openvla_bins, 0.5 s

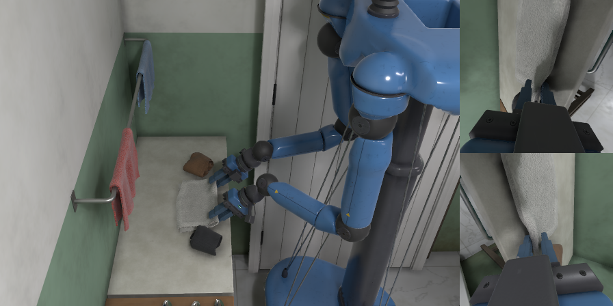R -56 108 1818, -78 51 37, -63 -60 -49, 22. L -51 218 1677, -77 51 37, 63 60 49, 21. Base. Camera 2014, 2 -79 -62

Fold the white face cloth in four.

148 123 124 129 131 124 67 148 123 125 128 131 124 66 128 128 128
